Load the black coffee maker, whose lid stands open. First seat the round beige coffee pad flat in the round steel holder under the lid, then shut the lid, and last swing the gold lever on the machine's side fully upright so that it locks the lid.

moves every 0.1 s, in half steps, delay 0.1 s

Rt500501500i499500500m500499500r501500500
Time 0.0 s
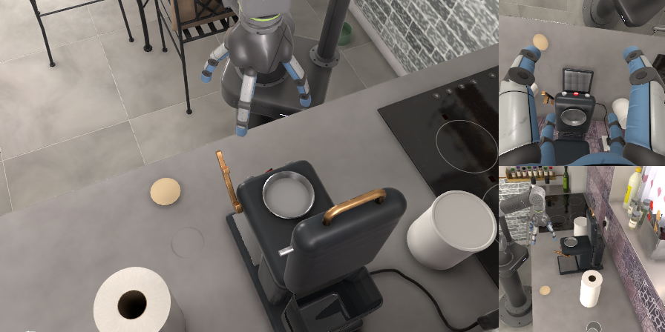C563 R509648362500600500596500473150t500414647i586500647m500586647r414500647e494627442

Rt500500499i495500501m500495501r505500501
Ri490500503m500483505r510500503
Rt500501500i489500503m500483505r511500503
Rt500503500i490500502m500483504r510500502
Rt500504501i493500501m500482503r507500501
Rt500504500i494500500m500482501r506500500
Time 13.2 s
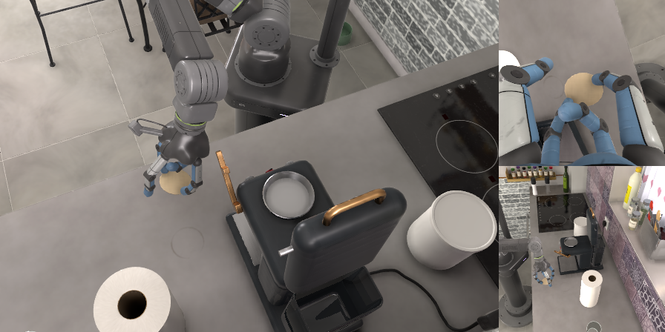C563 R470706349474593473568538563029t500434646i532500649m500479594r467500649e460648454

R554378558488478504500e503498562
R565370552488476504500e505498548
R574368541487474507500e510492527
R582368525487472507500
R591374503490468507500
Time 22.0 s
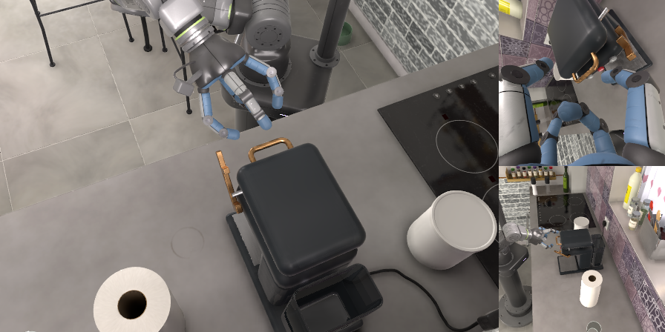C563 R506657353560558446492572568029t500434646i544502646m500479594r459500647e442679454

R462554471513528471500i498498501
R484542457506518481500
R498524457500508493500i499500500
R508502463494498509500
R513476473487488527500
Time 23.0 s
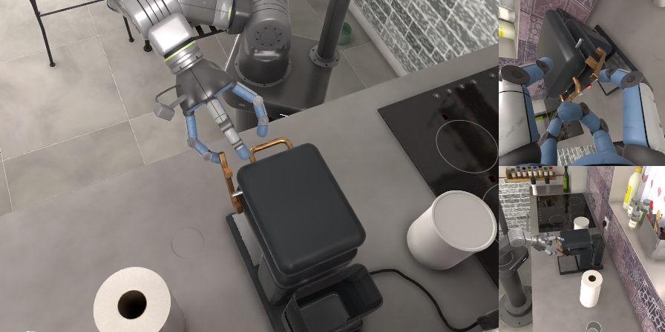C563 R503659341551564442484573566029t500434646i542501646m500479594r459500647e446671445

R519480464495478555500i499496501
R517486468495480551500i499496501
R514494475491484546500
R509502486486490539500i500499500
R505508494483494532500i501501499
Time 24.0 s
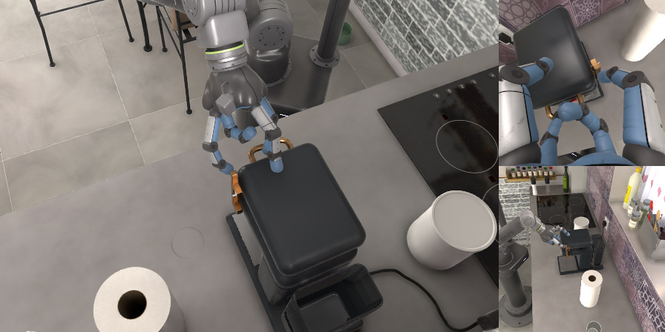C563 R506658334521575437437559550029t500434646i542502646m500479594r459499646e454659441

R498506497493488507500r499503500
R498506497496486505500r498506501
R496506495498486504500i500497501r497511501
R496506495498486504500i499496501
R499508496500484503500i500493501
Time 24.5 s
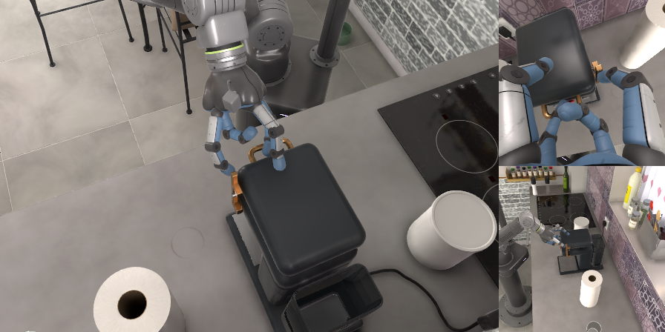C563 R506657333522573436431558543029t500434646i541502646m500479594r459495647e453660441

R501508494498484501500i501490501r496511501
R501508494500482503500i504489501
R502508496500484503500
R502508496
hold
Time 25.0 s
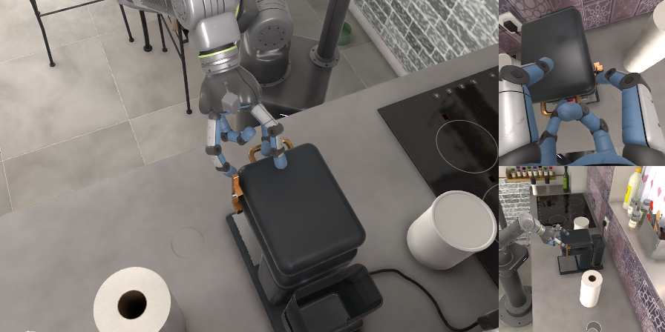C563 R506657333528573437427559536029t500434646i539503646m500479594r460495647e452663438

hold
hold
R502506499505508496500
R498500501510522493500
R496486501518528484500
R492468506522528479500
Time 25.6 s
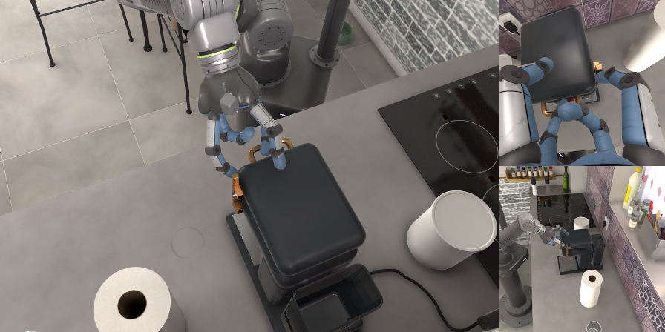C563 R506657333526574438432559543029t500434646i539499647m500479594r460499647e453660439

R488446524521522478500i504504500r499500499
R485430545516516481500i505511499
R486430562i501508499r502495499
R483440566504504495500i499501500
R488462548i498497500
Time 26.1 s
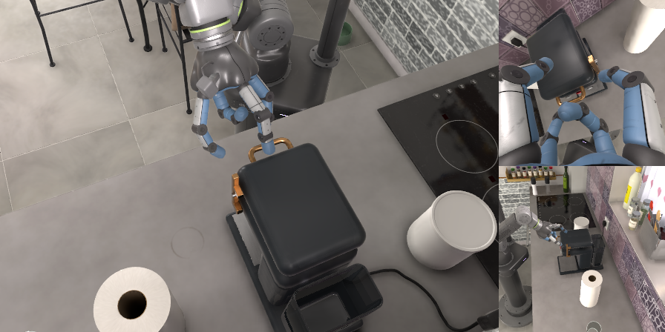C563 R504647339528578443446561558029t500434646i543503646m500479594r458501646e456656440

R493480527
hold
hold
hold
hold
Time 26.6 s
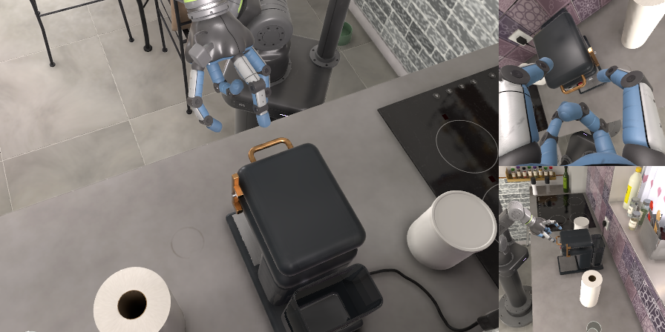C563 R502642345528578443447561558029t500434646i542500646m500479594r458500646e456654443

hold
hold
hold
hold
hold
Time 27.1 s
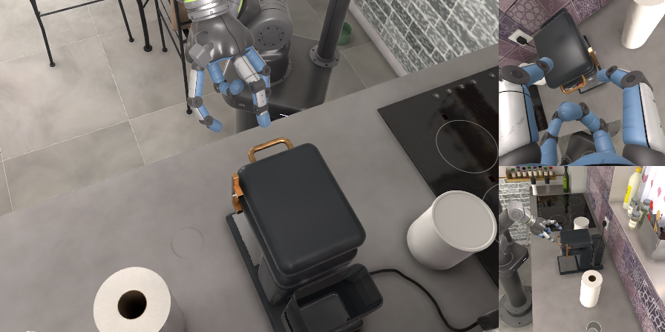C563 R502642345528578443447561558029t500434646i542500646m500479594r458500646e456654443

hold
hold
hold
hold
hold
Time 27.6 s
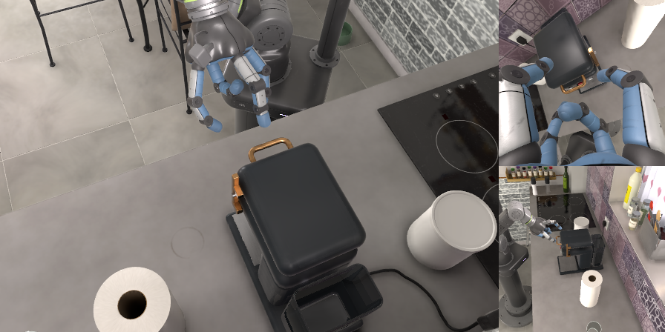C563 R502642345528578443447561558029t500434646i542500646m500479594r458500646e456654443

done
